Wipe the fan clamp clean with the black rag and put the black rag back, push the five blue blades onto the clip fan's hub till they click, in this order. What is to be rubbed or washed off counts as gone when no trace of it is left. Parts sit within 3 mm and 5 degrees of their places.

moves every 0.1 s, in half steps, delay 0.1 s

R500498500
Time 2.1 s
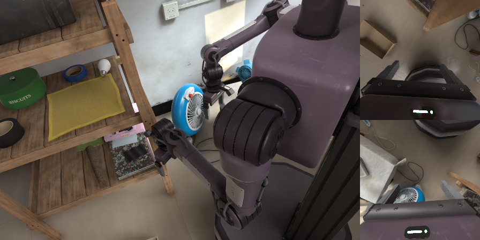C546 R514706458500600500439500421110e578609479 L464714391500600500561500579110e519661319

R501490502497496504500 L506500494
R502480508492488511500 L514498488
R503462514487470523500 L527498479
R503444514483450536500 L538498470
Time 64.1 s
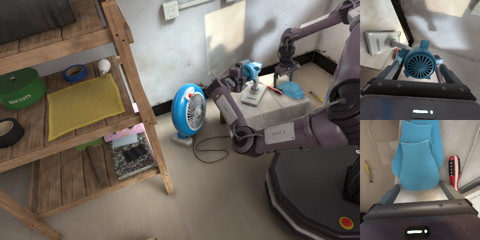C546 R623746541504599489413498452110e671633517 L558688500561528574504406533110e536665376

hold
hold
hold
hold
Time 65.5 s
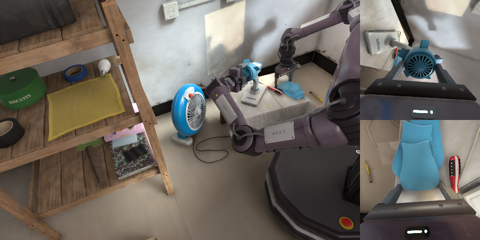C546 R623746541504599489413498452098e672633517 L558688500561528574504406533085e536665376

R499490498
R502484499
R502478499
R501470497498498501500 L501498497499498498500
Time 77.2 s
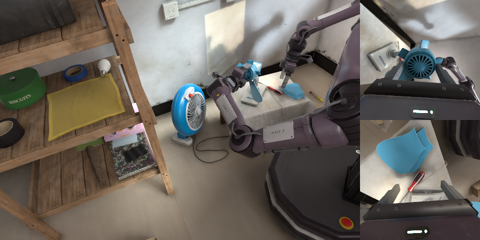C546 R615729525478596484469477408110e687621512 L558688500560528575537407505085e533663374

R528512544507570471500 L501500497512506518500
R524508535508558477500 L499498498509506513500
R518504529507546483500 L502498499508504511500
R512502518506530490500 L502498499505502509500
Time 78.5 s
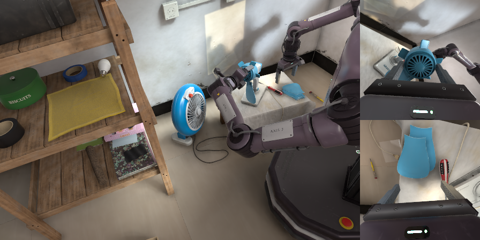C546 R624735538501600497411500455110e680625515 L558688500560528575552415490085e532661374

R533536489496528497500
R519530492499518498500
R507520496
R501512497
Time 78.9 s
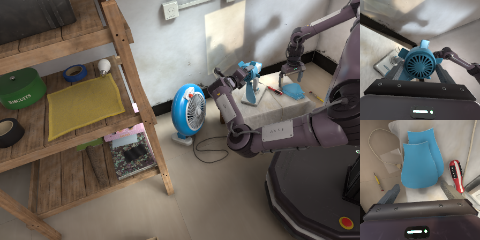C546 R630744536502600494404500473110e680627515 L558688500560528575552415490085e532661373

R502506499
hold
hold
R499498498
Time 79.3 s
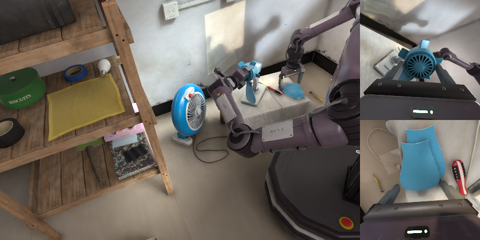C546 R630745536502600494404500473110e680627515 L558688500560528575552415490085e532661373

hold
R499498498500500500486
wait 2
R502498499
R502498499500500500490
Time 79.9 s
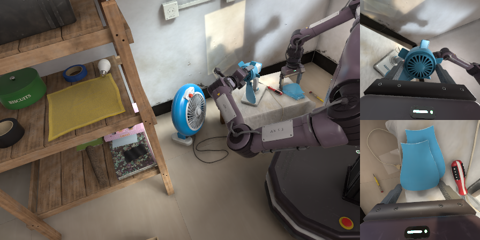C546 R630745536502600494404500473099e680627515 L558688500560528575552415490085e532661374

R502498499500500500490
R500498500500500500490
hold
R499498498
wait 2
R502496499
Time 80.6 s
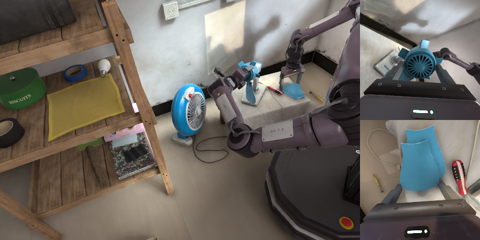C546 R630746536502600494404500473098e680627515 L558688500560528575552415490085e532661374

R502492499
R500484500
R499478498
R501474497500498500500
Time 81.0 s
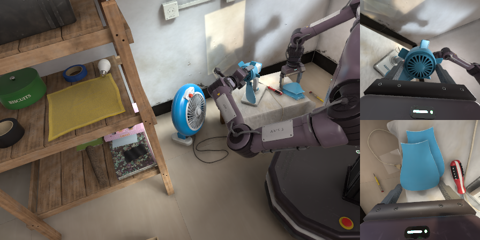C546 R630743536502600494404500473098e681626515 L558688500560528575552415490085e532661374

R498470496499494503500
R494466489496486505500
R492468481494476506500
R488472474491464509500
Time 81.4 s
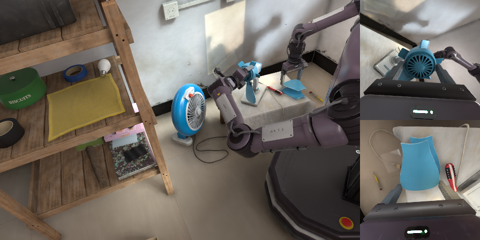C546 R629737534500600492406497465098e683624514 L558688500560528575552415490085e532661374

R484476466489454513500
R477480458488442520500
R475480450487432526500
R472478445487424530500
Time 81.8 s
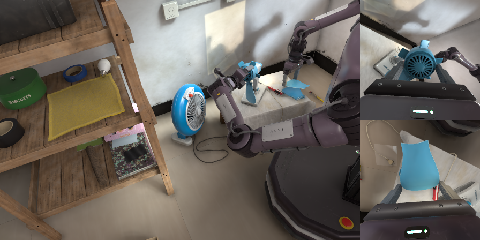C546 R624732525491598480433480428098e686621512 L558688500560528575552415490085e532661374

R470478441488418536500
R469476439491416541500
R470472441494418544500
R471468443496420548500
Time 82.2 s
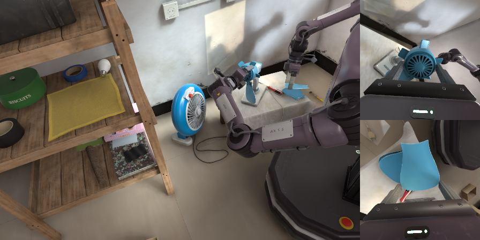C546 R618726512480591464497463407098e688620511 L558688500560528575552415490085e532661374

R471466443498422551500e511500494 Le500498504
R472464445501426556500
R470462446505428559500
R475460445506430561500
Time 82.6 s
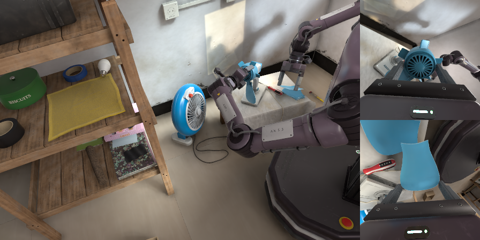C546 R611719500469581450562477425098e691619509 L558688500560528575552415490085e532661374

R475456450508432564500
R476456452511436567500
R476454452513438570500
R479452452514442572500
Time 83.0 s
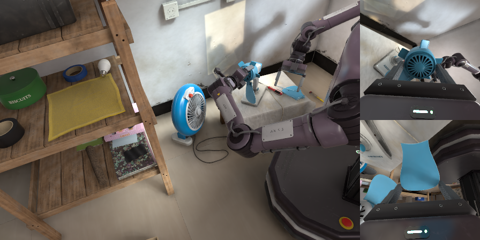C546 R605709489459566437591523465098e693617508 L558688500560528575552415490085e532661374

R480450454515446574500
R479450457517452577500
R481450460519456576500e508500493
R485452467519464569500e510500493
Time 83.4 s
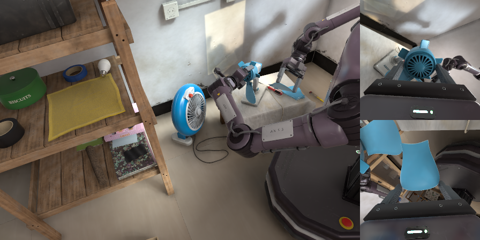C546 R601698479452549428568573504098e695616506 L558688500560528575552415490085e532661374

R484456475517470561500e506498499
R487466480514476551500e500504500
R486472487511484542500e497504499
R486480496507490530500
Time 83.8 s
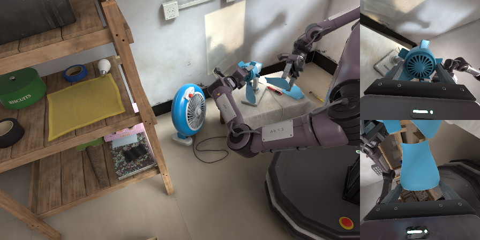C546 R597690475448537423532592523098e696616506 L558688500560528575552415490085e532661374

R487486500505492518500
R487492505502496508500
R488496507
R491498505
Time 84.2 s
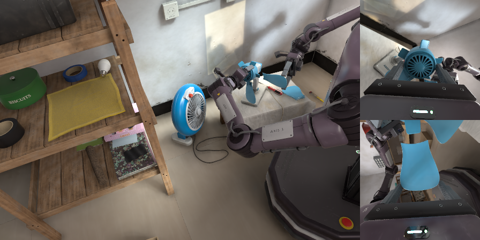C546 R595689476448534422523594526098e694617507 L558688500560528575552415490085e532661374

R493500504
R495500503
R498498501501500502500
R500498500
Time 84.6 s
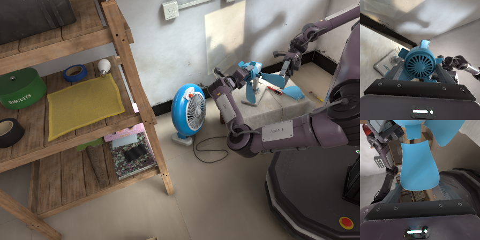C546 R593689477447534422523594526098e693617508 L558688500560528575552415490085e532661374

hold
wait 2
R499502498
R498502501499502503500
R496500502
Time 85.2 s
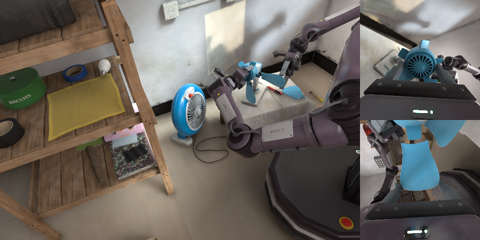C546 R593689477447534422522594526098e693618508 L558688500560528575552415490085e532661374

R495500503
R493498504
R495498503
R496498502
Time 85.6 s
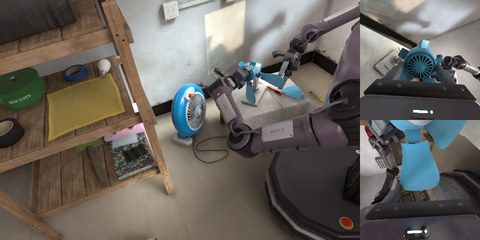C546 R592689478446533422521594525098e692618508 L558688500560528575552415490085e532661374

hold
hold
hold
R495500503
R486500508
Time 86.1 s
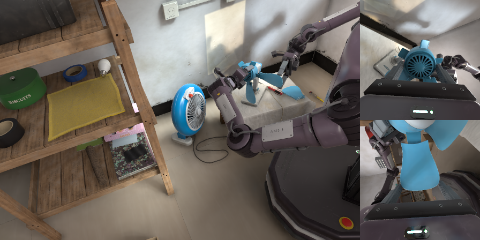C546 R591689479446533422522594525098e692619509 L558688500560528575552415490085e532661374

R485498510 L504500498
R490498510 L509500495
R493500508 L512500493
R492500511 L520500491
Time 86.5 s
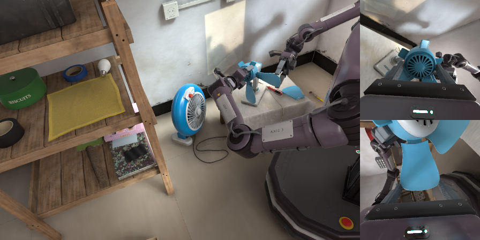C546 R589689480447533422521594525098e690620510 L558688500559528575553415490085e532662373

R492500514 L525500491
R490500515 L527502490
R489498513 L524502489
hold
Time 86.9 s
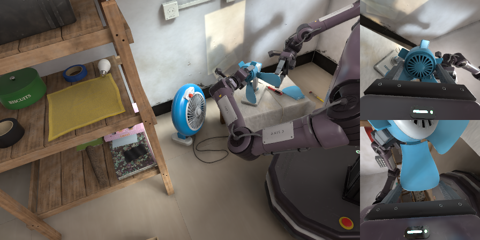C546 R589690481448533421522594525099e689620511 L558688500557528577554416490085e532663371

R490496503 L515500494
R494494497 L505500497
R497494495 L500498500
R501494493 L496498502
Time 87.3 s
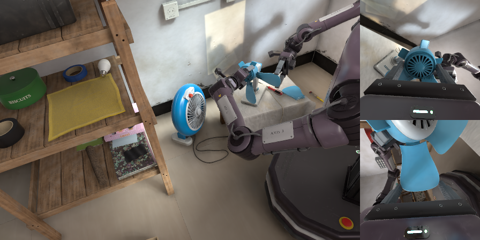C546 R589690481447533422523594524098e689620510 L558688500559528576553416490085e532662372

R502496492 L496498500
hold
L494498501
L494498501
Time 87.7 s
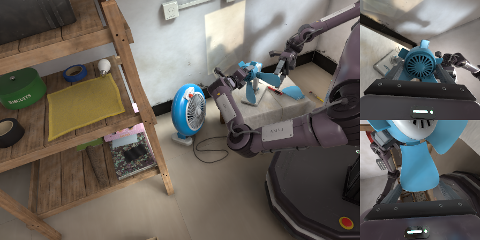C546 R589690481446533423523594524098e690619510 L558688500560528574553416489085e532661374

R503496494505496504512
hold
hold
hold
hold
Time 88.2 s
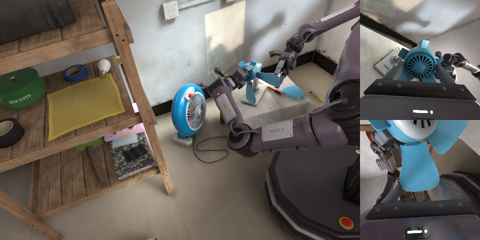C546 R589689480446533423523594524108e690619510 L558688500560528575552415489085e532661374

hold
hold
R502500499 L501498497
R503498501 L503498496
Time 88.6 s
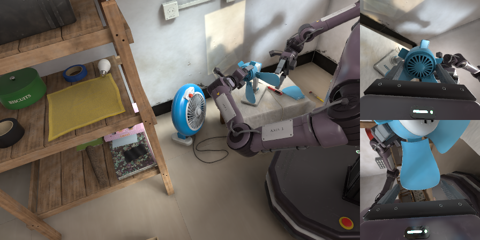C546 R589689480446533423521594526110e690619510 L557688500561528574552415490085e532661374

R505496504
R507494508
R508494511
R509492513 L499498498501500502500
